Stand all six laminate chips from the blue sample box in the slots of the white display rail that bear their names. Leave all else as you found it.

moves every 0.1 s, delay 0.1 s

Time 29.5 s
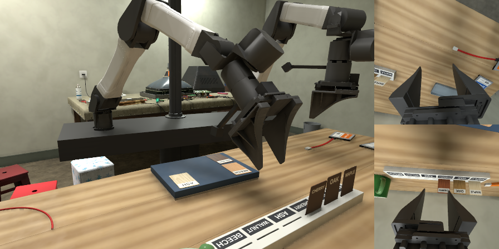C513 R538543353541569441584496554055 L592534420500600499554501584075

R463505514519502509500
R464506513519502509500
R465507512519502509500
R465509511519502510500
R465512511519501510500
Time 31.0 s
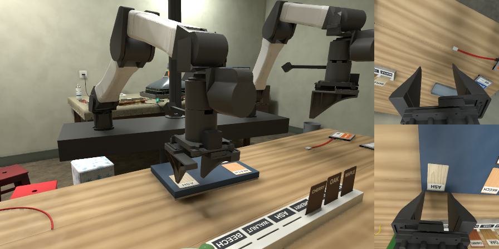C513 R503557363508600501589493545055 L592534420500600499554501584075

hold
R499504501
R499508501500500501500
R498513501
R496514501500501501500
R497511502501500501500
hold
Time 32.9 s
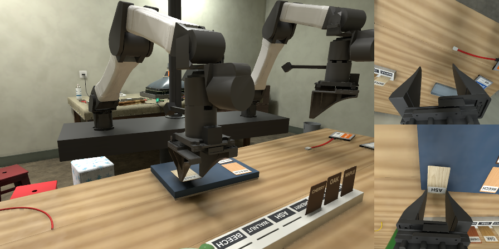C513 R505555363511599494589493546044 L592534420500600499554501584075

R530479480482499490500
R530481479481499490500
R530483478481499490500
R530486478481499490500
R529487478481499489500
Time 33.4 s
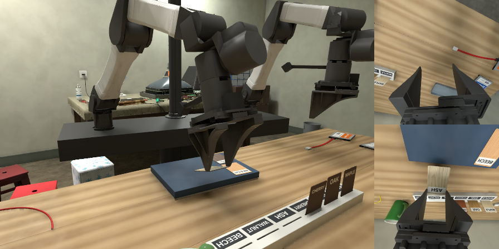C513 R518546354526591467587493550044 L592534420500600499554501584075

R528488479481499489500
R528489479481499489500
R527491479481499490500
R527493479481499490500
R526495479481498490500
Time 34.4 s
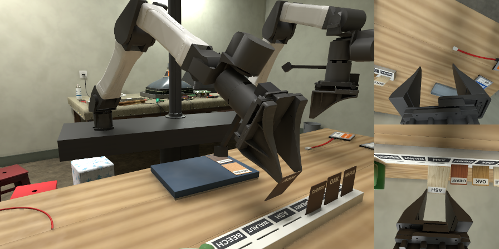C513 R542540334552544427583496556044 L592534420500600499554501584075

R505505489491500496500
R503504492494500497500
hold
hold
hold
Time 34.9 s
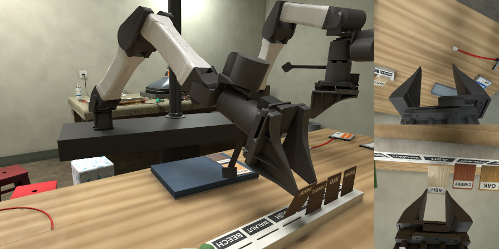C513 R544542330555531422582497557044 L592534420500600499554501584075

R500502499
R500505498
R501506496
R501506496
R501505497
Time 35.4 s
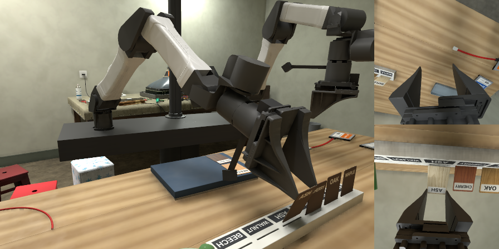C513 R544543329555531422582497557044 L592534420500600499554501584075

R500504499
R499504499
R499504500
R499504500
R498504500500500501500
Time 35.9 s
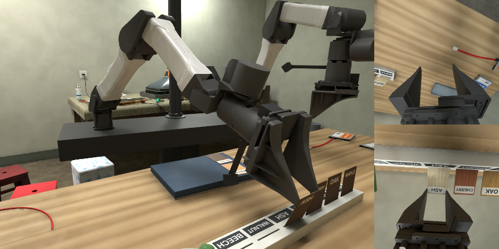C513 R544545328555530422582497557044 L592534420500600499554501584075

hold
R499505501
hold
R499504501501500501509
hold
hold
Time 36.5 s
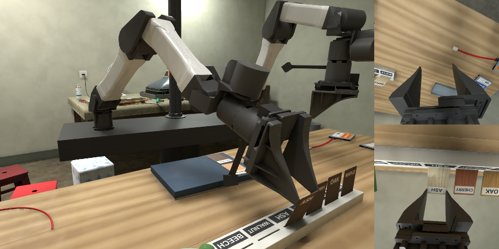C513 R544545328555530422582497557044 L592534420500600499554501584075

R499504504501500503500
R500503507501499504509
R497504508502499505500
R496505509503499505500
R494506510503500505500
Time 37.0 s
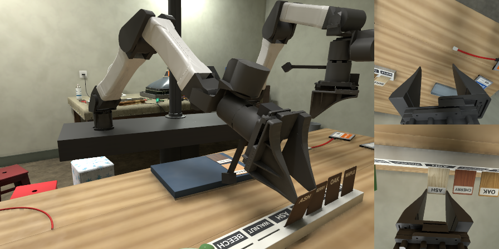C513 R544544330555531423581499558045 L592534420500600499554501584075

R493508510
R494508509
R496507506
hold
hold
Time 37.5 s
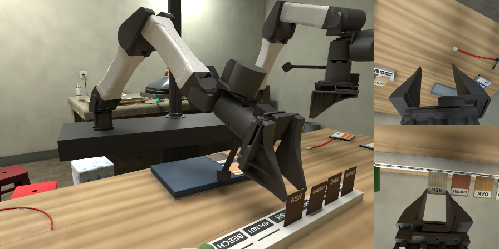C513 R543546333554534423582501558045 L592534420500600499554501584075

R498503502501500501510
hold
hold
hold
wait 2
R498500503502500502500
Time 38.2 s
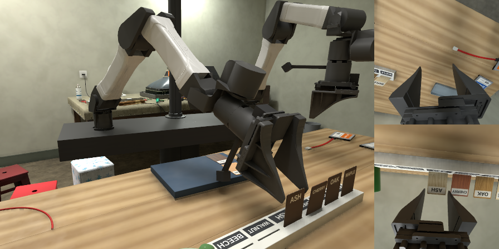C513 R543546333554534423582501558055 L592534420500600499554501584075

R496496505503500502500
R494492510506500504500
R491490519510500505500
R487491528514501507500
R486493535516501509500
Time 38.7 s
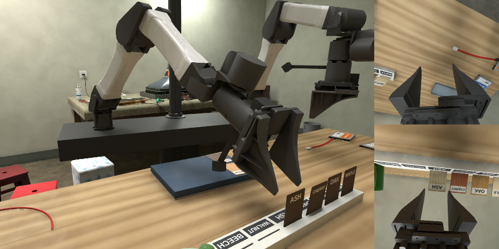C513 R541544337552542426582500558055 L592534420500600499554501584075

R487496541518500510500
R488499543518500511500
R488501543518500511500
R489502542518501510500
R491504541518501510500
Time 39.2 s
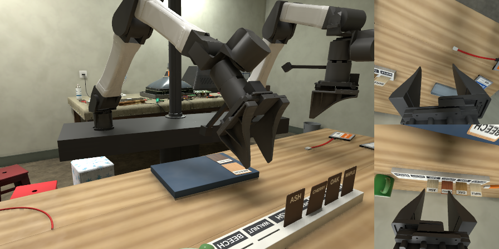C513 R534543355543569441582498557055 L592534420500600499554501584075

R492505541518501510500
R493506542518500510500
R493509542518500510500
R493512543519500511500
R493513542518500511500
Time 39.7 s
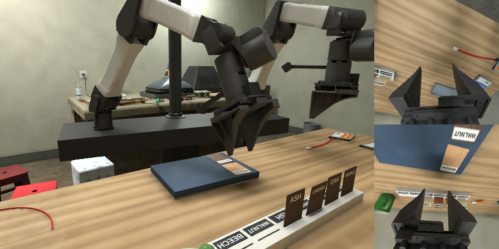C513 R531545375529588464583495555055 L592534420500600499554501584075

R493515540518501511500
R494516536517501510500
R495517530515501509500
R495516523513500507500
R496515516510500506500
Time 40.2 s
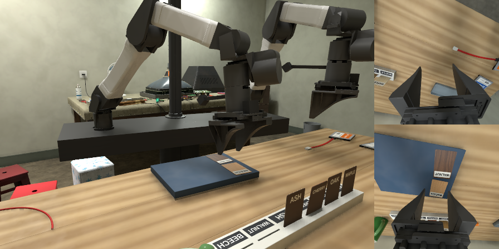C513 R528552392514599490585494553055 L592534420500600499554501584075

R497512509508501504500
R498509504505501503500
hold
R499502500
hold
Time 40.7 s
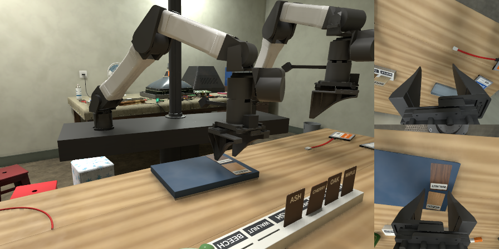C513 R526557396507600501585494552055 L592534420500600499554501584075

hold
R501506503502500500500
R502510505503499501500
R501513504
R499513501501500502500
R498509501
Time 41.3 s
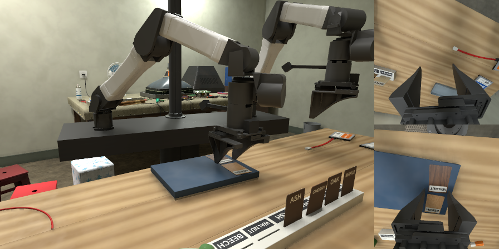C513 R527560397506600503585493552055 L592534420500600499554501584075

R498508501501500501482
hold
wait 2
R499506501
R500501501500500501500
R502495500499500500490
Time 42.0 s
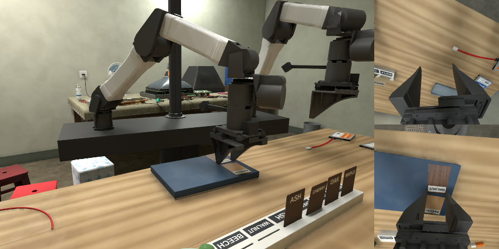C513 R527560397507600504585493552044 L592534420500600499554501584075

R501488495497500498500
R500482488494501496500
R499477478490500494500
R498476467487500492500
R499478459484500490500
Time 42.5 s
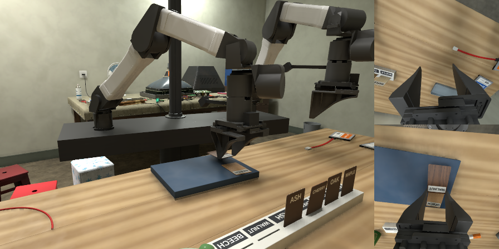C513 R527554393511599497585493552044 L592534420500600499554501584075

R500481455482500489500
R500483453481500489500
R499484451481500489500
R500486451482500489500
R500487451482500489500
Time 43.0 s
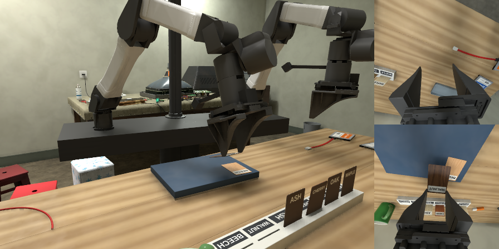C513 R527546373527591470584493554044 L592534420500600499554501584075

R501488451481500489500
R501490452481500489500
R501492453481500489500
R501493455481500490500
R502495455481500490500
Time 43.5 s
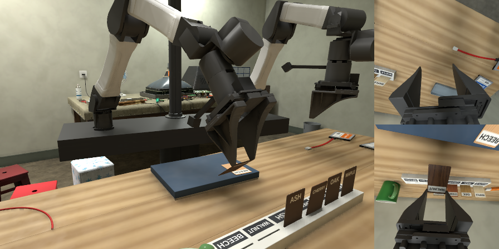C513 R527541350542572445582495556044 L592534420500600499554501584075

R504497455481500489500
R505500459482500489500
R506502463484500490500
R507503469486500492500
R508505476488500493500
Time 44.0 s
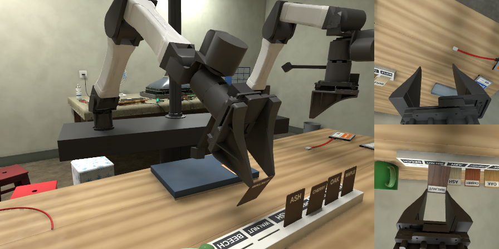C513 R529540330552545428582497558044 L592534420500600499554501584075

R507505483491500495500
R506504488493500496500
R504503493
hold
hold
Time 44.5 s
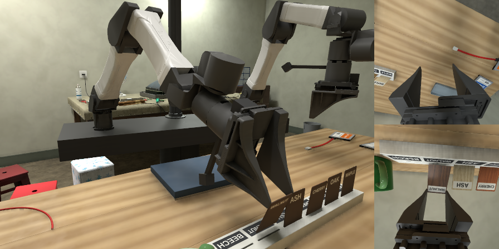C513 R532542323555531423582499558044 L592534420500600499554501584075

hold
R500502497498500500500
R501504495497500501500
R501504496
R499504497
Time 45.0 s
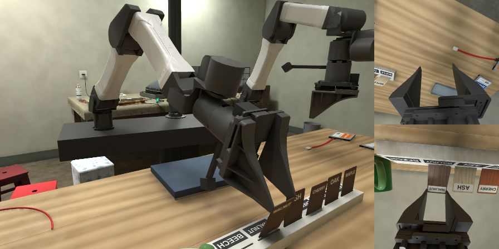C513 R533543321555529422582500558044 L592534420500600499554501584075

R499505498500500500500
R498506499
hold
R498505500
hold
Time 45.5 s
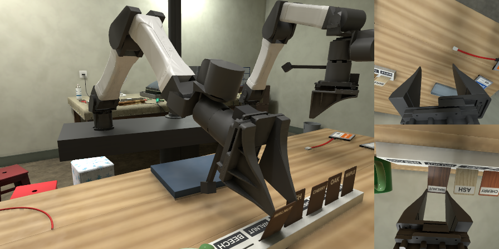C513 R532544321555528422582500558044 L592534420500600499554501584075

hold
R498505501501500501509
hold
R499505501
R499505504502500502500
R500504506502499503500
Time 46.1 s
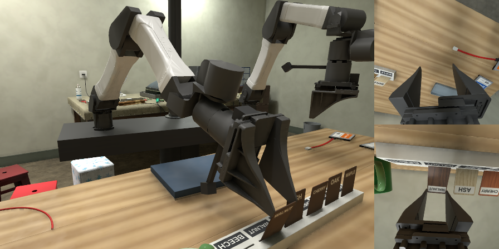C513 R532544321556528422582500558044 L592534420500600499554501584075

R497505508503500504509
R495506509504500504500
R494507510504500504500
R494508510
R494509508
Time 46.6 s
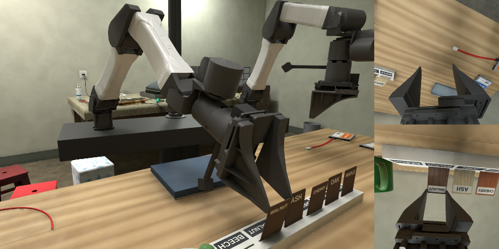C513 R532544324555531423581501558045 L592534420500600499554501584075

R495507506
R497505504
hold
hold
R498504502501500502510
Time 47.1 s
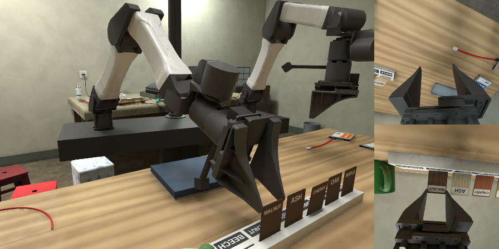C513 R531545325555532423581501558045 L592534420500600499554501584075

hold
hold
hold
R498500503502500501500
R497496505504501502500
R495492511507501503500
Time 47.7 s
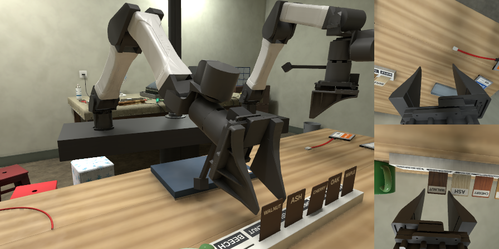C513 R530546326555533423581502559055 L592534420500600499554501584075

R492490518511501505500
R491491527514501507500
R492493535517502509500
R494497541519502509500
R496499543519502509500
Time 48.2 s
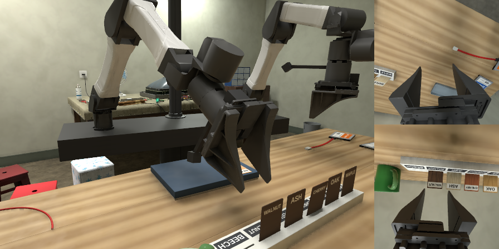C513 R527542335550551430582499557055 L592534420500600499554501584075

R498502543519502510500
R500502542519502510500
R502503542519503510500
R503506541519503510500
R503509541520502510500
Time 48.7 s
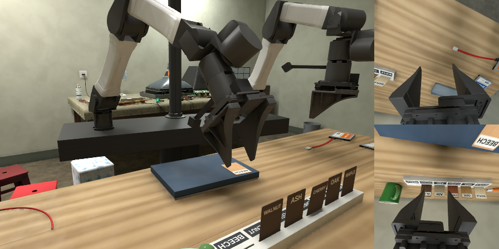C513 R527543355538577449584494553055 L592534420500600499554501584075

R504510542520502510500
R504511542520502510500
R505512540519502510500
R506514539519502510500
R506516536519502510500
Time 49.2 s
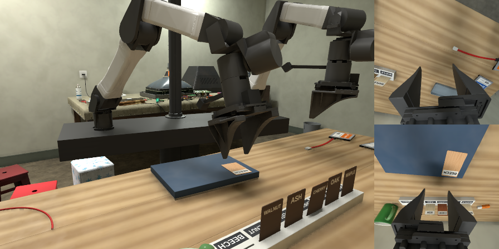C513 R529547374522594475587492548055 L592534420500600499554501584075

R504517531517502509500
R504517525514502507500
R502516516511501506500
R500514508508501504500
R499510504506501503500
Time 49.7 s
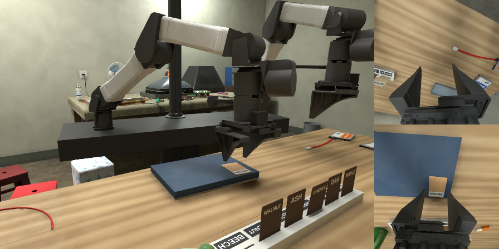C513 R531555387510600499590492544055 L592534420500600499554501584075

hold
hold
hold
R500505500
R499509500
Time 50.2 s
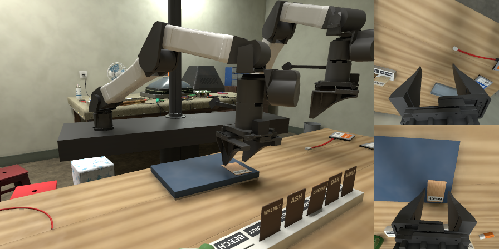C513 R531557388507600503590492543055 L592534420500600499554501584075

R498513500501500502500
R497514501
R498510500
hold
R498508500500500502482
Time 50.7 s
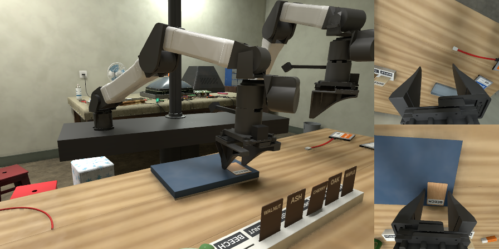C513 R530560388507600504590492543055 L592534420500600499554501584075

R498508500
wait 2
R498505499500501501500
R500498499500501500500
R498495501500500500490
R493493502500498500500
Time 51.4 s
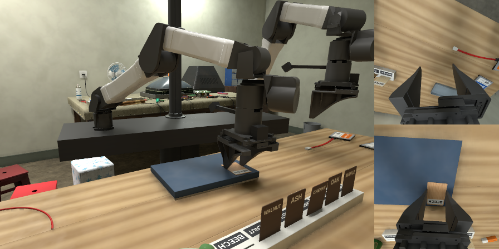C513 R530560388506600504590492542044 L592534420500600499554501584075

R488494504499497499500
R484498506499497499500
R485503507499497499500
R489507505
R494506502500498500500
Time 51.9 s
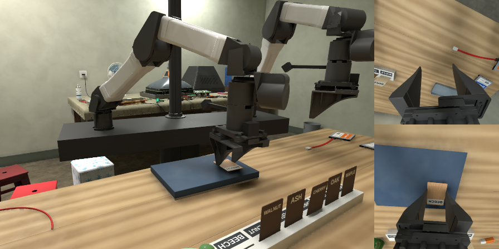C513 R525559391507600504589492546044 L592534420500600499554501584075

hold
R500501500500499500511
hold
hold
hold
